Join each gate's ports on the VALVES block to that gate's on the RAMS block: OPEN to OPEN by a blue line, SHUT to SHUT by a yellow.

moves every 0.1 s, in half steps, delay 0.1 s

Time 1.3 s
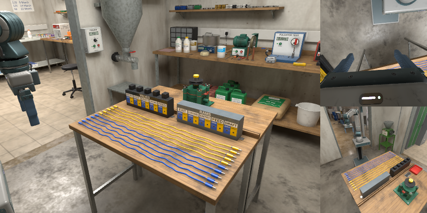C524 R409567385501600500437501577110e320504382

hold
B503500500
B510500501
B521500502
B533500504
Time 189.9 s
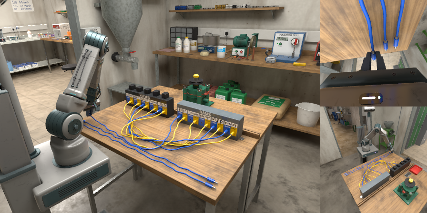C524 R379656574467587537425500433013e426536507

R536474510500538500500
R537484512500540500500
R538484515500540500500
R536484514501538498500
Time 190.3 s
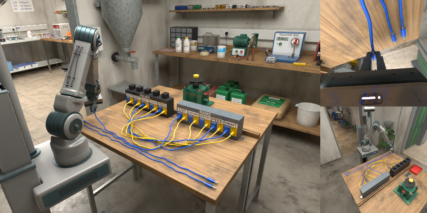C524 R386650576478586545410499457013e418529500

R537484512499538497500
R537486512498540499500
R538486515500540500500
R544490516500540500500
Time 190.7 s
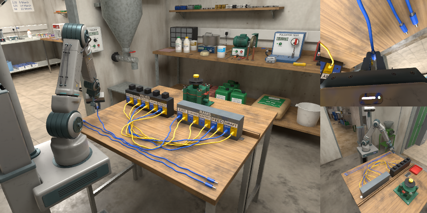C524 R394647579491587549401499483013e407525498

R547492518500538500500
R551496520500538500500
R554498523501540498500
R560502524501540498500
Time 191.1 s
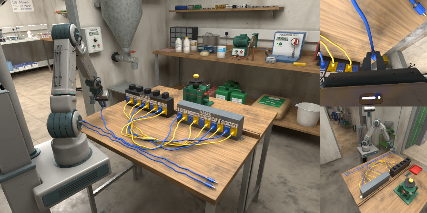C524 R404646583504587550401499510013e397525498

R566504530501540498500
R576512533498538499500e449536540
R578514537498538499500
R580518538500540500500
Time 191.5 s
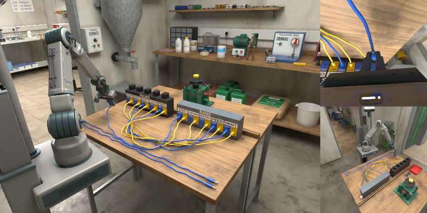C524 R418647589518587546407500537013e386530504

R583518540500538500500
R580524545500532500500
R573528550501524498500
R558530548
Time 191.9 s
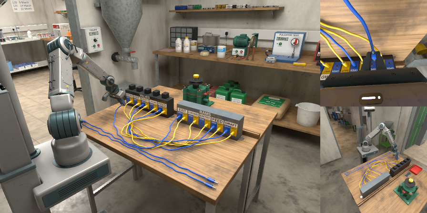C524 R434651598529587540419500559013e380542516

R542526543500504500500
R524516526
hold
hold
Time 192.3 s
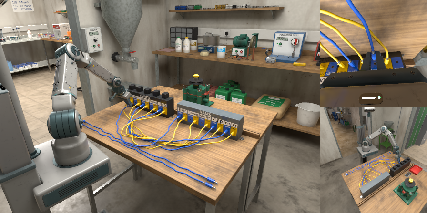C524 R442656605531587539422500562013e384551524

hold
hold
hold
R508498510499500502500
R517498519496502502500
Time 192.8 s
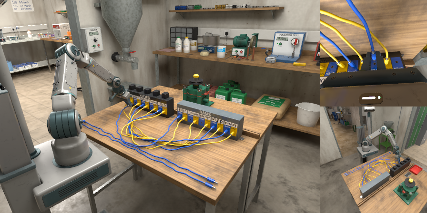C524 R441656605531587539421500562013e384551524

R519498523
R512500519
R512498514
R512498514
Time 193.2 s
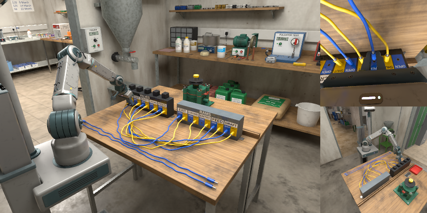C524 R444656609530588537422500562013e385554527

R514500515
R514502520
R520502526503498499500
R520502528
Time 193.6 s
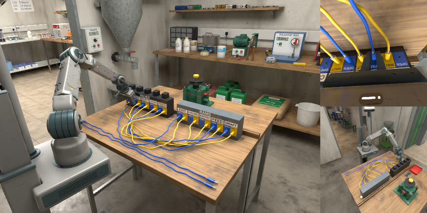C524 R447656612530588537422500563013e387557529

R520502526503500499500
R514500520503500499500
R506498513e496504502
R501498505
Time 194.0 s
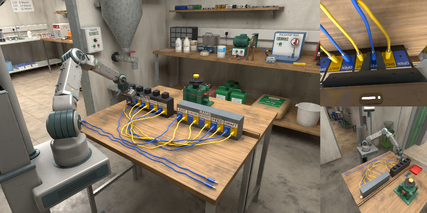C524 R448656613529589535422500562013e389558530

hold
R502498504
hold
hold
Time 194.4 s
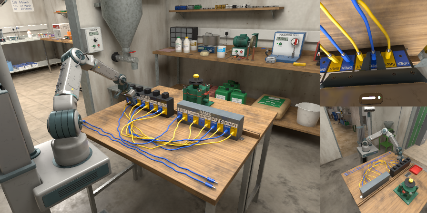C524 R448656613529589536422500562013e388558530

R501498503
R498498499
hold
hold
R498498499501500498510
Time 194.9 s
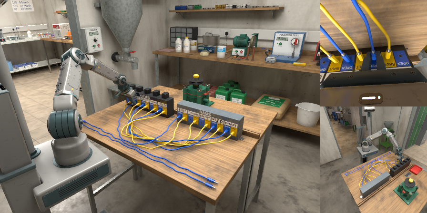C524 R448656613529588537422500562013e388557529

hold
hold
hold
R499496497
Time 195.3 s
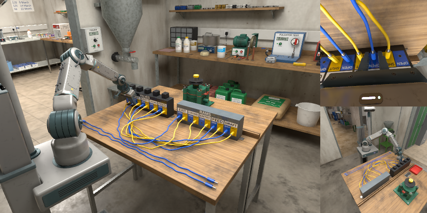C524 R447656613530588537422500562023e387557529

R489478487
R477458472503498499500
R459446460504488498500
R447450455504478498500
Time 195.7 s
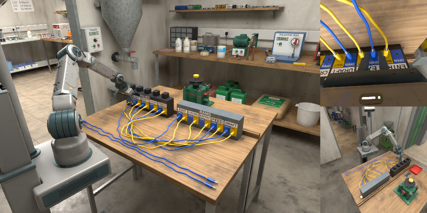C524 R444650609530587539421500561023e385553526

R441464458501470498500
R441480465500464500500
R444488469500462500500
R446488470500462500500
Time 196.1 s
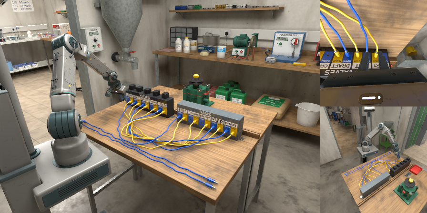C524 R432644601521586546409500542023e387539514

R442488468500462500500
R442488468499460502500
R444490469499460502500
R444490469500462500500
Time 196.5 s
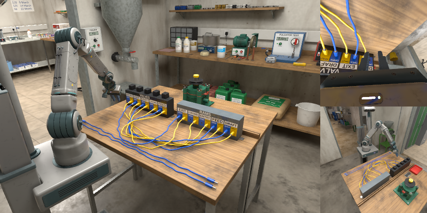C524 R420641595508586550401500516023e397530505

R441494470500462500500
R439496469499460502500
R440502467499460502500
R439504466500462500500
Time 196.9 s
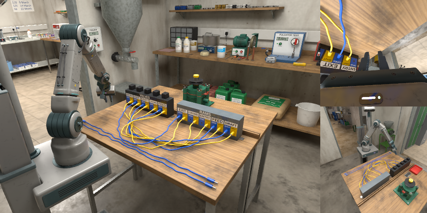C524 R408640588494587550401500488023e405526499

R437510465500462500500
R439514466500462500500
R437520465499462502500
R435522464499460502500
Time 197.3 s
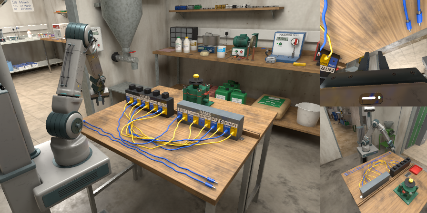C524 R396643581481587547408501462023e412525496

R433526463499460502500
R433530463500462500500
R432536462500462500500
R432536465500462500500
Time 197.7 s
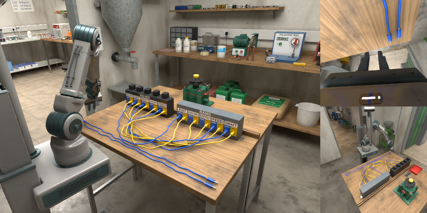C524 R382648574469587539422500438023e419528499

R444532469499468502500
R456526476499476502500
R476516486500486500500
hold
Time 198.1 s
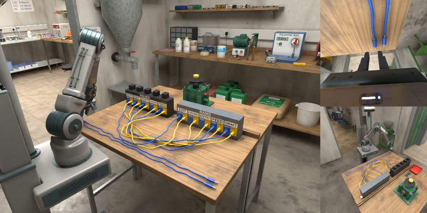C524 R371655568461587532436500423023e422533504

hold
hold
R501518498
R503538499
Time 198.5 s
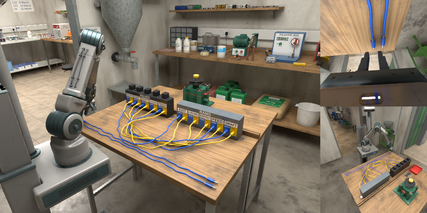C524 R371655568461587532437500422023e422533505

R503548499499500502500
R503542499
R501530498
R501520498
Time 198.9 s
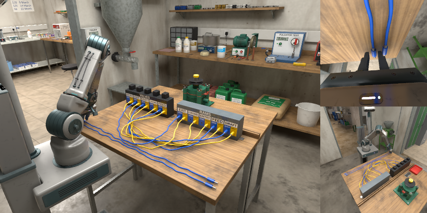C524 R371664567461587531437499422023e426540511

hold
hold
hold
R500502500500500500477
hold
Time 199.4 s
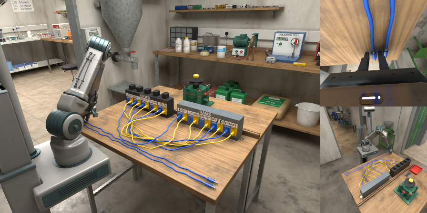C524 R371666567461586532437500422023e427542512

hold
hold
hold
hold
R506474494498504499500
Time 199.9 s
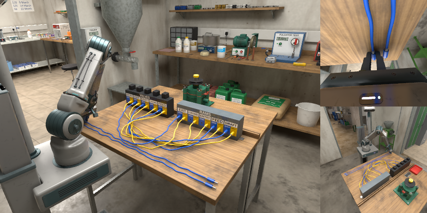C524 R371666568461586532437500422012e427542512

R511442490498508499500
R518410485500512500500
R525396485500514500500e463420406
R538392487500522500500e451420394
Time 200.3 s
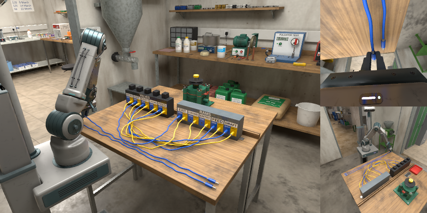C524 R374653566463587534432500426012e424533504

R544398489500528500500e442430394
R552416494499534502500
R557434499499538502500
R557452501500540500500
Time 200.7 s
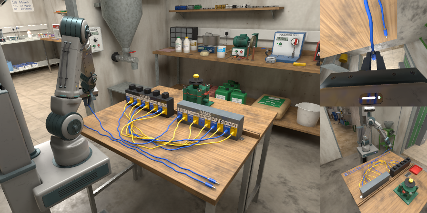C524 R383633564471586541418500442012e413519483

R557460501501540498500
R558464504501540498500
R560464505498540499500
R560466505498540499500
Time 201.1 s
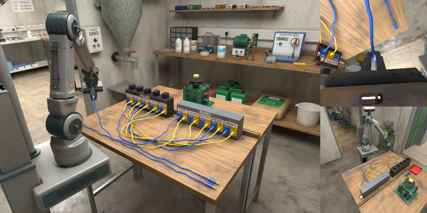C524 R395625564483586548405500467012e406514472

R562470504500542500500
R567480505500542500500
R573490506500540500500
R579504507498540499500
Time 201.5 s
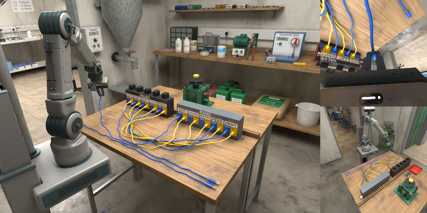C524 R408619565498587550400500496012e403513467

R585514509500540500500
R593528511500540500500
R601542513500540500500
R601556513498538499500
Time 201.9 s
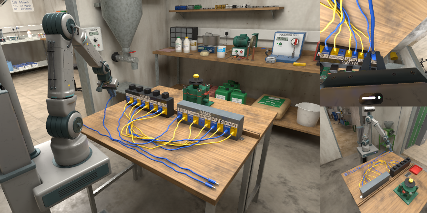C524 R427623567511587549403499524012e404514472

R600562515501534498500
R597564513501530498500
R599566514500530500500
R596566515500530500500
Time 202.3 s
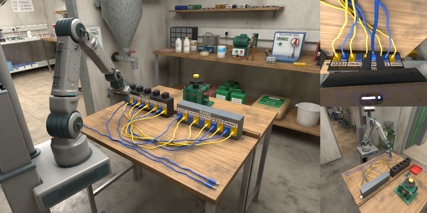C524 R447636570523587544411500546012e408520487

R592566517500528500500
R578562525500520500500
R565558536500512500500
R548550540500506500500
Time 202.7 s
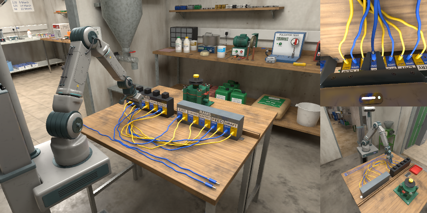C524 R465649575530587540420499561012e415529502

R534540536
R517522522
R508508507
R500500500501500498500
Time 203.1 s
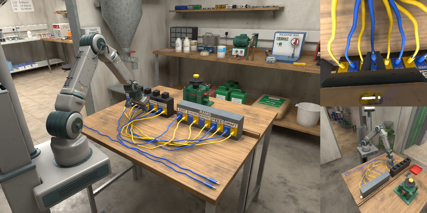C524 R471656581530587539422499562012e421538511

R498500499
hold
hold
R510496511499498502500
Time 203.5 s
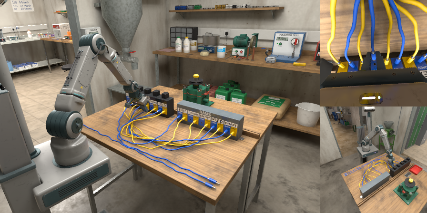C524 R471657581531587539422500562012e421538511

R517496522496496502500
R519498523
R513500517
R510498515
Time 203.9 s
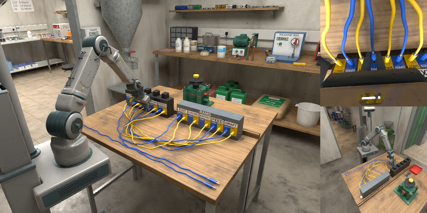C524 R474656585529588538421500561012e423540512

R511500513
R513500517
R514500520503500499500
R519502527
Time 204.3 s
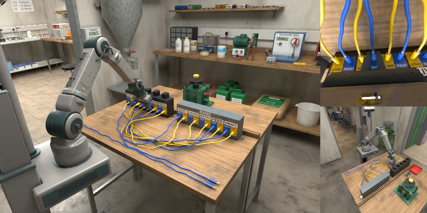C524 R476656587529588538421500561012e425541513

R520502528504500498500
R520500528504498498500
R514498520503498499500
R506496510
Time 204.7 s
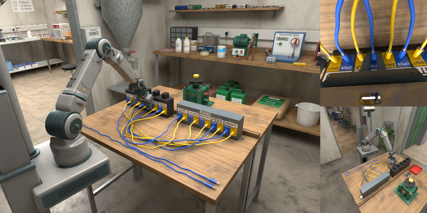C524 R478656589529588537421500561013e426543514

R501496503
R499496502
hold
hold
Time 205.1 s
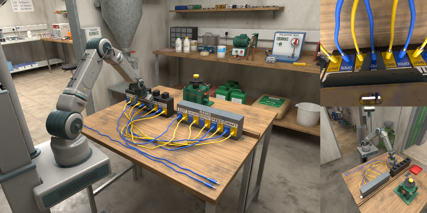C524 R478656589529588538421500561012e427543514

R497496501
R498496499
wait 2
R497496498500500500510
hold
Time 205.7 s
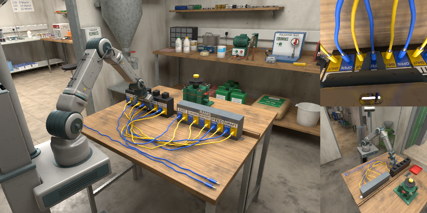C524 R478656589529588538421500561012e426543514

hold
hold
R496490491
R485468477501502498500
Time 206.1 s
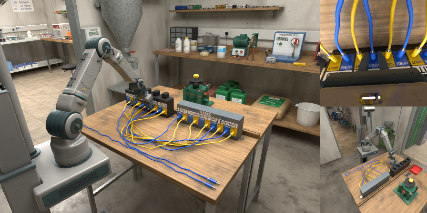C524 R477656589529588538420500561022e426542514

R483450458502506497500
R492444435503510499500
R512452417500516500500
R534464404500520500500
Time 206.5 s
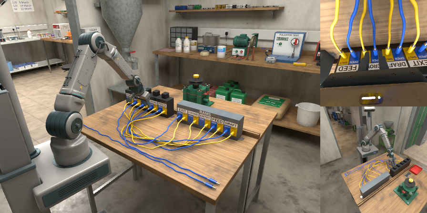C524 R475647581531587538423500563022e421534507

R542476402500522500500
R547482400500524500500
R551484398500526500500
R548484398498528499500
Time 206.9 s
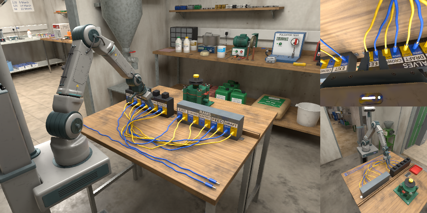C524 R483641561537587534433500575022e420527496

R548486398498530499500
R546490397500532500500
R549494397500534500500
R550496395499534502500
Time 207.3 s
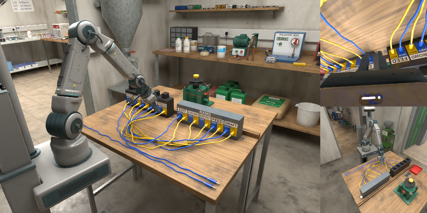C524 R493638540543587525450500587022e419523490

R549496397497536501500
R549496397498536499500
R548498398498536499500
R550500395500538500500
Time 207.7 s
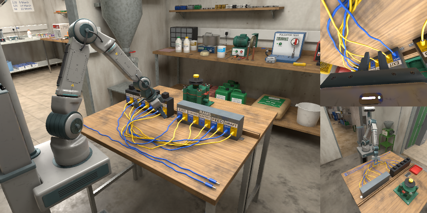C524 R503638518548587513473500596022e420522487

R550502395500538500500
R549500397500538500500
R549500397498538499500
R547502396498538499500
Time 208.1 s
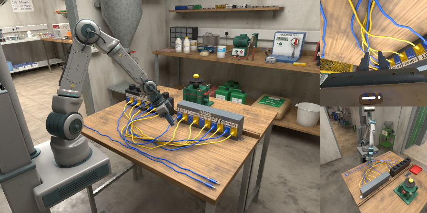C524 R513638497550587500500500600022e424523486

R548506398500536500500
R548508398500534500500
R548512398500532500500
R547516400498530499500
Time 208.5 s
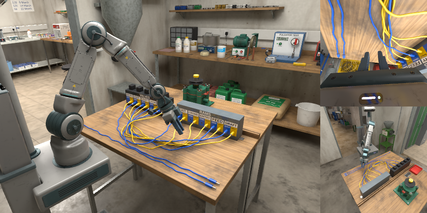C524 R523639475548587488526500597022e433525486

R547520400498528499500
R547524400500528500500
R546528402500526500500
R545532404500522500500
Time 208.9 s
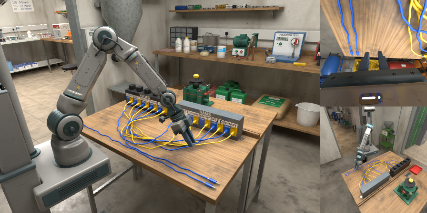C524 R533643455544587477545500589022e445531483

R546536406500518500500
R545538408500518500500
R540538417498514499500
R532534433499510497500
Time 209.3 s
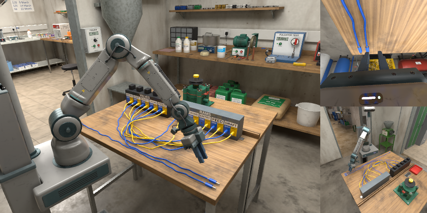C524 R543650435540587471558500582022e460538476

R519522456501506498500
R508510479500504500500
hold
hold
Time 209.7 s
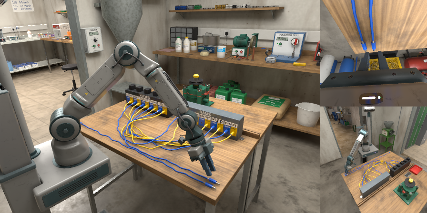C524 R547655424539587469562500578022e467543471

hold
R504518498
R508538498
R506548497
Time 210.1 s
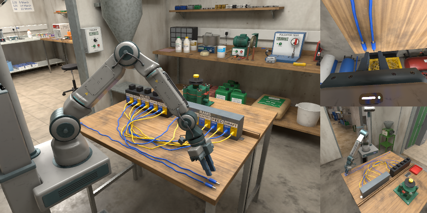C524 R547656425539587469562500578022e467544471

R504542498
R500530500
R500520500
hold
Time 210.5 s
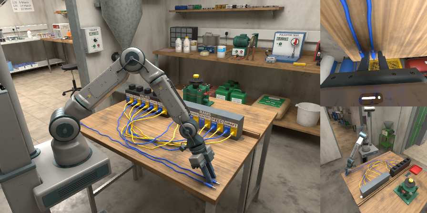C524 R548665424539587469562500578022e472549470

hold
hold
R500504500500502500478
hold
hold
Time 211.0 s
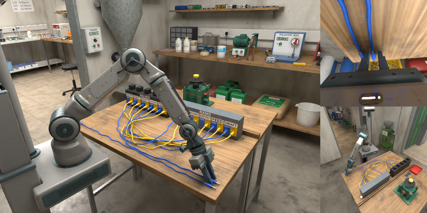C524 R548666424539586468563500578013e472550471

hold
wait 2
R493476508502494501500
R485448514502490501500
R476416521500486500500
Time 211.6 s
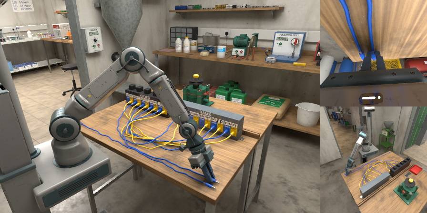C524 R548663425539587470561500579013e471549470

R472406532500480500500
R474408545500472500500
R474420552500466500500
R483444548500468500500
